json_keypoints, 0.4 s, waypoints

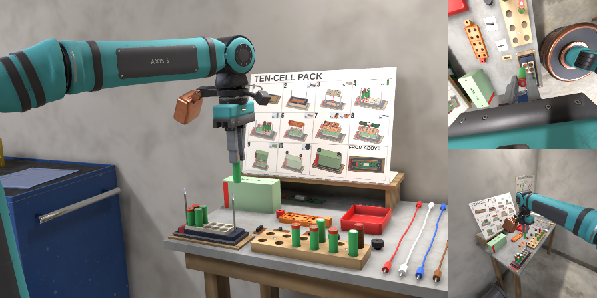R 537 131 200, 0 -1 -100, -79 -61 1, 17. Base. Camera 140 -806 412, 36 91 -19, 92 -38 -7
{"arm": {"points": [536.8, 131.4, 320.2, 551.2, 141.8, 200.1, 521.9, 119.4, 200.3]}, "base": [0.0, 0.0, 0.000]}

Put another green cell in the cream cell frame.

{"arm": {"points": [488.6, 184.3, 248.1, 500.1, 193.6, 128.1, 476.1, 175.2, 128.1]}, "base": [0.2, -0.1, 0.000]}
